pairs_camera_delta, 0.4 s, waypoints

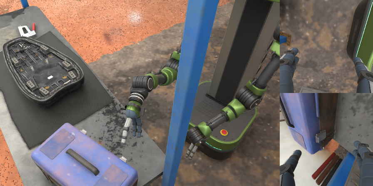R -38 184 1053, -12 99 10, 36 -6 93, 125, tips 0 -70 146, 12 72 147, -12 72 147. L 337 332 1526, 1 67 74, 66 -56 50, 126, tips 0 75 145, 12 -74 147, -12 -74 147. Camera 1679, 0 -67 -74

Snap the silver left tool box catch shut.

R: position x=+2 y=-3 z=+3 rotation rx=-0.1 ry=-0.1 rz=-0.1 grip=+1 thumb thumb_x=+0 thumb_y=-5 thumb_z=-1 index index_x=+0 index_y=+2 index_z=+0 middle middle_x=+0 middle_y=+2 middle_z=+0 | L: position x=-1 y=+0 z=+0
